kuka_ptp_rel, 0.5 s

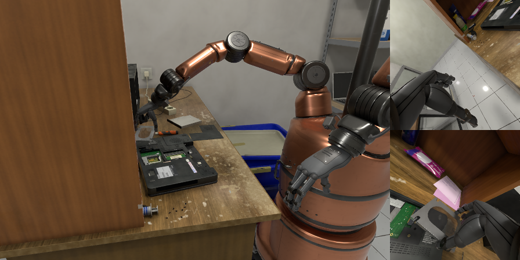R joints 23 57 25 67 100 -37 -119, 686 -295 89, 3 5 -100, 92 -40 1, 46, tips 13 -1 105, 13 78 105, 6 38 52, -9 37 47. L joints 6 12 -15 127 -25 0 -1, 438 301 146, -1 0 -100, -100 0 1, 81, tips 13 10 103, 18 -89 104, 3 -89 105, -11 -90 102. Torso joints 35. Camera 803 627 483, -30 -86 -40, -94 33 0

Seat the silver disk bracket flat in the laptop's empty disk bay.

R: PTP_REL {A1 1.15, A2 3.28, A3 8.98, A4 1.30, A5 4.68, A6 4.10, A7 -18.51}
R: GRIP(30.9)
